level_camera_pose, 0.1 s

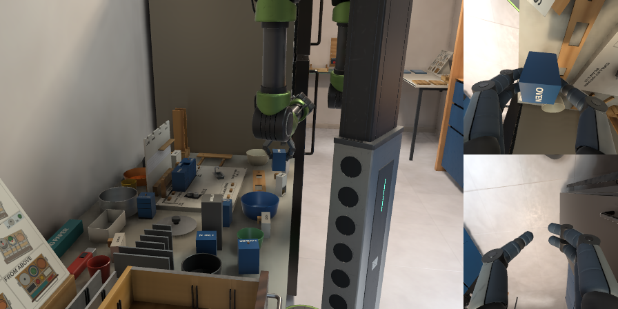R 578 491 1837, 0 100 0, -98 0 18, 23, tips 0 -21 146, 12 20 147, -12 20 147. L 181 518 1512, 2 95 31, -100 1 3, 44, tips 0 30 145, 12 -31 147, -12 -31 147. Base. Camera 640, 0 32 95, 100 0 0
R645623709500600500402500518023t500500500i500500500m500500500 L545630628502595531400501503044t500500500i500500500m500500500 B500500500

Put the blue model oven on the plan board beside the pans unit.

R644623709500600500402500518024 L530622623502595531400501505029t500479493i500519495m500519495
